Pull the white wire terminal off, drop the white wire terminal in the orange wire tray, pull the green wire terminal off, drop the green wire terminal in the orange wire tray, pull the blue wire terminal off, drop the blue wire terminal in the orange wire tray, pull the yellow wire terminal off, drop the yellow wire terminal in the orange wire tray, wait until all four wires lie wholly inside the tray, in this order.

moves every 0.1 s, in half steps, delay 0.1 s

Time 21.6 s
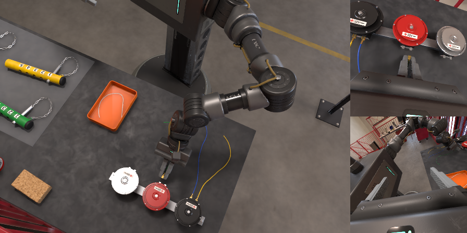C564 R455668440588537471463517409110e369691494 L507746311472575440409500542007e584670355

L510442535
L504414535
L496396532
L489388527
L481386524e485426524
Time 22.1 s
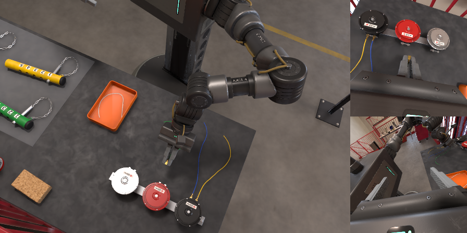C564 R455668440588536471463517409110e369691494 L509731319472575440409500542007e586661358

L475384523e477422527
L467384524e470424529
L457388523e464420534
L447396522e449416540
L435400521e439420541
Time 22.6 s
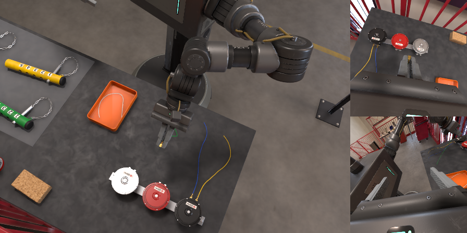C564 R455668440588537471463517409110e369691494 L502704325472575440409500542007e581643365

L423410523e427432540
L410420526500502500500e416432546
L404436529e408440547
L397450532e402454543
L397468538
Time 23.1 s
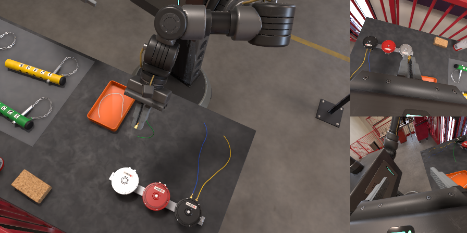C564 R455668440588537471463517409110e369691494 L483684330472575440409500542007e563625376

L398484542
L408496543
L420506543
L439510537
L454512533
